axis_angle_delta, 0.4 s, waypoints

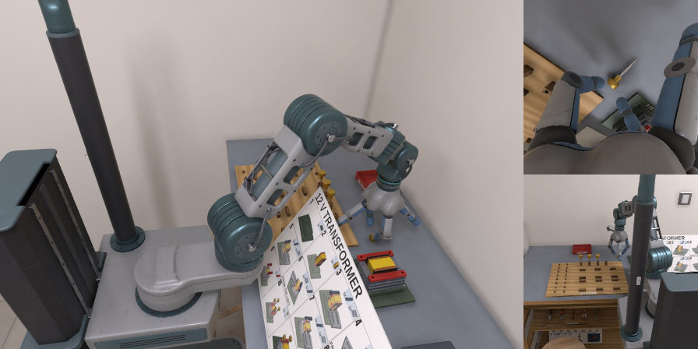R 624 132 53, -1 0 -100, -5 -100 0, 36, tips 0 -27 158, 124 0 138, 0 28 158, -124 0 138. Base. Camera 186 -508 764, 13 79 -60, 99 -15 2

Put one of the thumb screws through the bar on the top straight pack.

position: 0.4 -0.2 -3.3; rotation: 0.05 -0.30 0.95 1.9; gripper: 3.6; thumb: 0.0 0.0 0.0; index: -0.1 0.0 0.0; middle: 0.0 0.0 0.0; ring: 0.0 0.0 0.0
base: 0.0 0.0 0.0
